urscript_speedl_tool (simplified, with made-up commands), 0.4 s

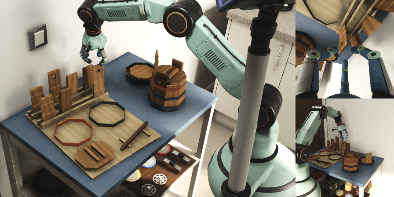R -141 867 1366, 5 96 26, -71 -15 69, 39, tips 0 -27 146, 24 14 147, -24 14 147. Base. Camera 1079, 5 61 79, 100 -7 0

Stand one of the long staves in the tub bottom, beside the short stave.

speedl(in_tool([0.002, 0.001, 0.003, 0.00, 0.00, 0.02]), a=5)
rq_move(198)
set_thumb([0.000, 0.012, 0.003])
set_index([-0.015, -0.010, 0.000])
set_middle([0.015, -0.010, 0.000])
set_base([0.000, 0.000, 0.000])
